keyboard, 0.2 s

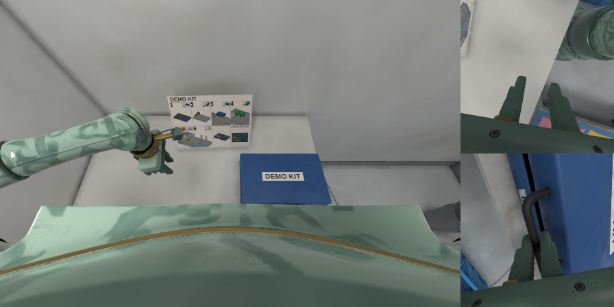R 259 848 140, 1 82 58, 0 -58 82, 10. L -194 525 225, 13 99 2, 12 1 -99, 30. Base. Head 0 63. Camera 925, 0 89 45, 100 0 0

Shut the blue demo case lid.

R> f5 s2 x3
